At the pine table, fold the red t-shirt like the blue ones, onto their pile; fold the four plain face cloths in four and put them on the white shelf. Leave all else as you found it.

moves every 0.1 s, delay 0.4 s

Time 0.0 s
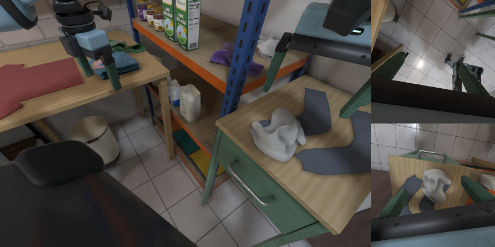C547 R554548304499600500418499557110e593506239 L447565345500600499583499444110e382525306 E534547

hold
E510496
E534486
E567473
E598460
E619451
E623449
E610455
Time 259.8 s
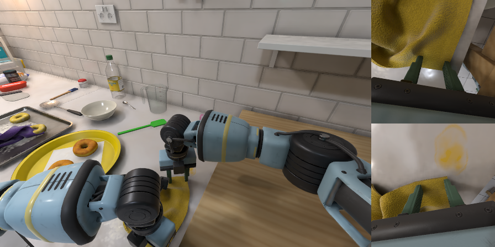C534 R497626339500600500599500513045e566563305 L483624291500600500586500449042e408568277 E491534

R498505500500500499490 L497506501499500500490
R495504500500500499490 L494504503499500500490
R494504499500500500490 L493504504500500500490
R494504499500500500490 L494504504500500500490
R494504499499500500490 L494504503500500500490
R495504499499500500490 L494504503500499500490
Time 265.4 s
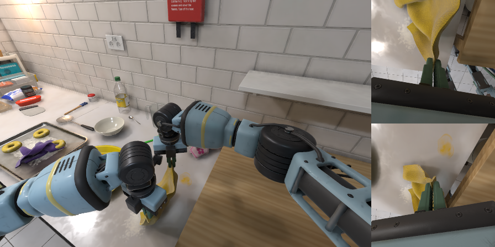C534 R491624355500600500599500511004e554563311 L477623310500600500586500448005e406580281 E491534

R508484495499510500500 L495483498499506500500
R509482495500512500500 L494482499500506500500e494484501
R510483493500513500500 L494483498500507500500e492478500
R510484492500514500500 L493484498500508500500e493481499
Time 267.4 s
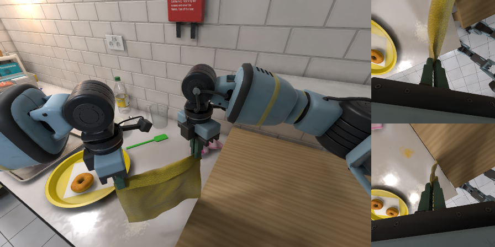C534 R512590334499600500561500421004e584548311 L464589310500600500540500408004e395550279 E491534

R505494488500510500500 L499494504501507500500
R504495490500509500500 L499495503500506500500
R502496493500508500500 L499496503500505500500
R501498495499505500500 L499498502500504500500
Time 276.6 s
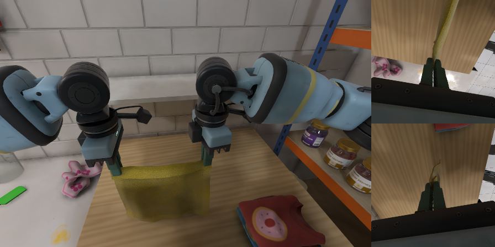C534 R517584323499600500527500404004e591542308 L462583315500600500515500401004e395546279 E491534

hold
hold
hold
hold
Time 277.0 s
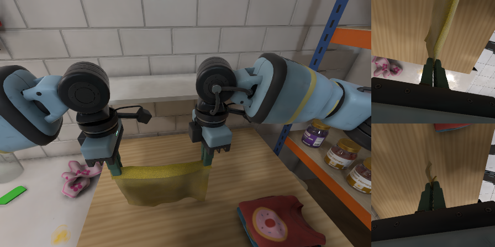C534 R517584323499600500526500404004e592542308 L462583315500600500515500401004e395546280 E491534

hold
hold
hold
hold
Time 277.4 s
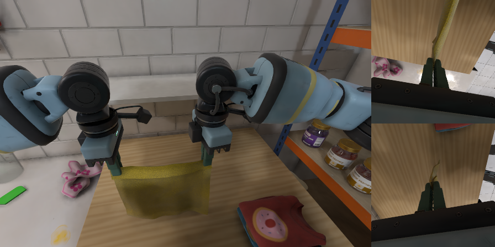C534 R517584323499600499526500404004e592542308 L462583315500600500515500401004e395546279 E491534

hold
hold
hold
hold
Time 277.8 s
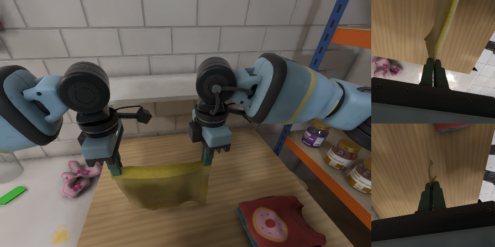C534 R517584323499600499526500404004e592542308 L462583315500600500515500401004e395546279 E491534

hold
hold
hold
hold
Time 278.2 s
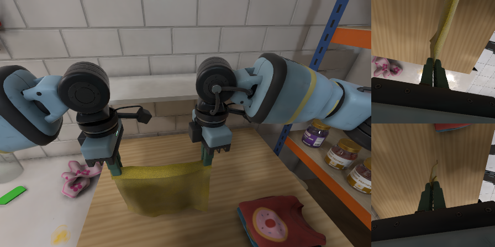C534 R517584323499600499527500404004e592542308 L462583315500600500515500401004e395546279 E491534

hold
hold
hold
hold
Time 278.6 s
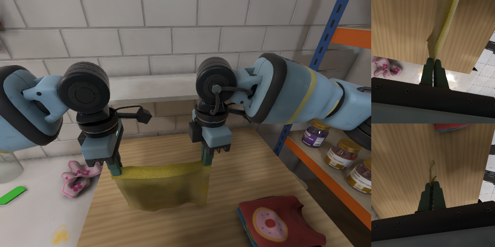C534 R517584323499600499526500404004e592542308 L462583315500600500515500401004e395546279 E491534

hold
hold
hold
hold
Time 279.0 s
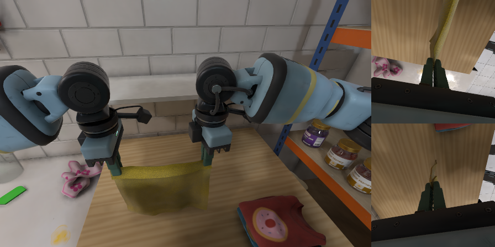C534 R517584323499600499527500404004e592542308 L462583315500600500515500401004e395546279 E491534

hold
hold
hold
hold
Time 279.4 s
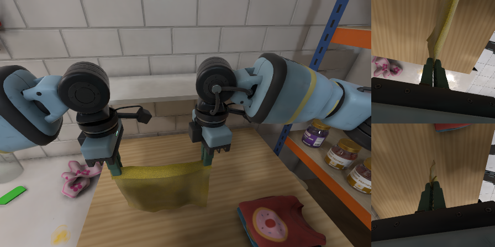C534 R517584323499600499526500404004e592542308 L462583315500600500515500401004e395546279 E491534

hold
hold
hold
hold
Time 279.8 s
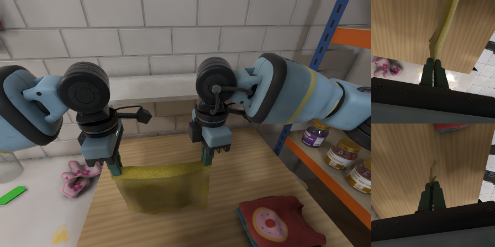C534 R517584323499600499526500404004e592542308 L462583315500600500515500401004e395546279 E491534

hold
hold
hold
hold
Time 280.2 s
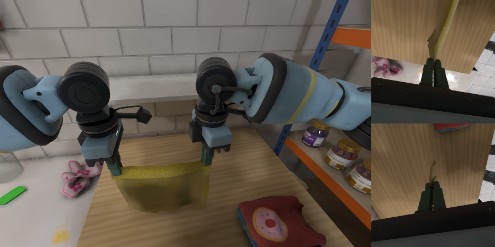C534 R517584323499600499526500404004e592542308 L462583315500600500515500401004e395546279 E491534

hold
hold
R498503493 L498502493
R496505487 L497505486
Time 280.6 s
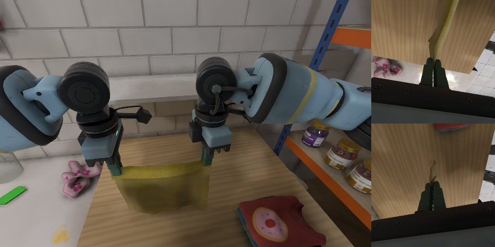C534 R517584323499600499526500404004e592542308 L462583315500600500515500401004e395546279 E491534

R495507485 L496507483
R495509486 L495508485
R496511488 L496510487
R496512489 L496512489499500500500
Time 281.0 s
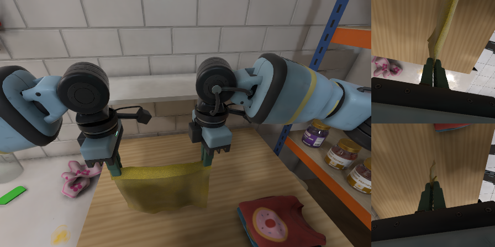C534 R516585322499600499526500404004e591542308 L462584313500600500515500401004e395546279 E491534

R495515491 L496515490
R495517494 L495517492
R495518498 L495518495
R496517502 L495518501
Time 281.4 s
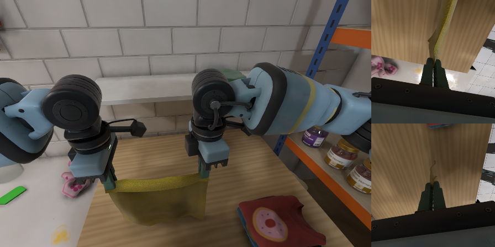C534 R514588316500600500527500404004e591544309 L460587307500600501515501401004e391548276 E491534

R496516511 L495517509
R494513519501500500500 L494515518
R494513523 L494514522
R495514523 L494514523
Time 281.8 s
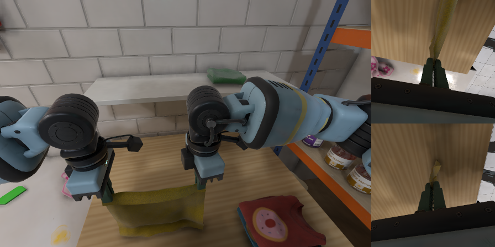C534 R512595313500600499526500404004e589547309 L458594304500600500515500401004e388552274 E491534

R496515521 L496514522
R496515519 L497515520e505503504
R497516519 L497516519
R497515519 L496516519
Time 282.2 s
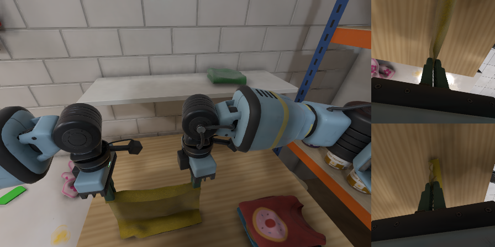C534 R510602320500600500527500404004e586551310 L455601310500600499515499401004e388556274 E491534

R497515518 L497515517
R497514516 L497515517
R497513516 L497514516
R497513516 L497513515
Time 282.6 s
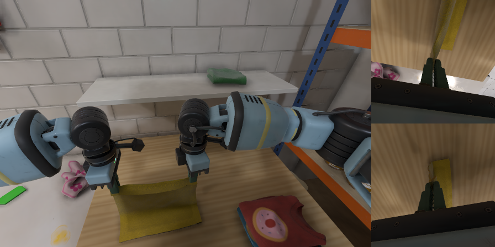C534 R509609328500600500527500404004e584554311 L454608319500600499515499401004e390558276 E491534

R497513515 L497512515
R498511514 L497511515
R498510513 L498510513
R498510513 L498510512
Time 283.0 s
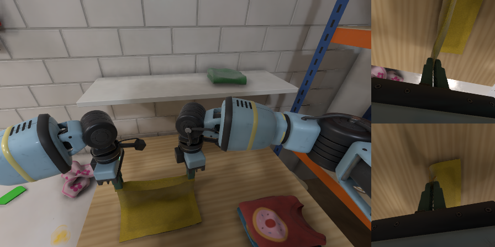C534 R507615336500600500527500404004e580557311 L452615327500600499515499401004e393561278 E491534

R498510513 L498510512
R498509512 L498509512
R498505507 L499506507
L499502502
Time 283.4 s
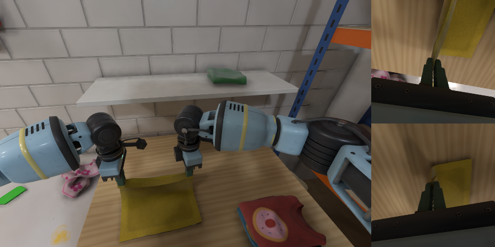C534 R506620342500600500527500404004e577560312 L451619333500600499515499401004e396564279 E491534

hold
hold
hold
hold
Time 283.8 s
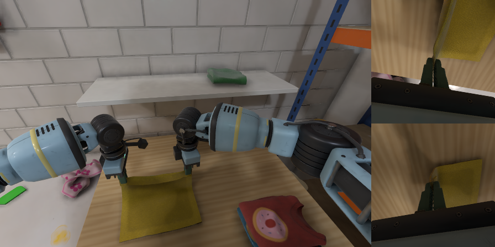C534 R505624347500600500527500404004e574562312 L451623337500600499515499401004e399565281 E491534

R501501495 L501500495
R502502490 L502501489
R503502488500500500500 L503502487
R503502488 L503503487500500500500
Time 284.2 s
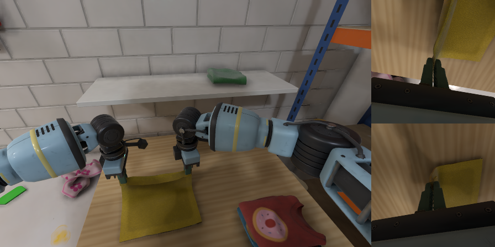C534 R505624347500600500527500404004e574562312 L451623338500600500515500401004e399565281 E491534

R503504487499499500500 L503504486500499500500e494499496
R503505487 L503504485
R503505486 L503504484500499500500
R503505485e507499499 L503505483
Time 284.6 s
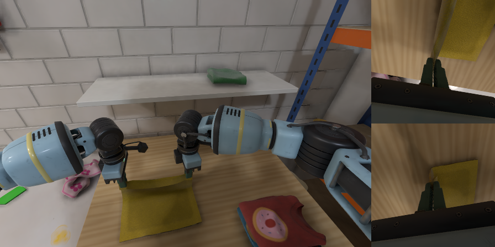C534 R506624343500600500527500404004e576562312 L452624333500600500515500401004e397566279 E491534

R504507485 L504506482499499500500
R505508485 L505507482499498500500
R505510485 L504508482500498500500
R504510485 L504509482500498500500
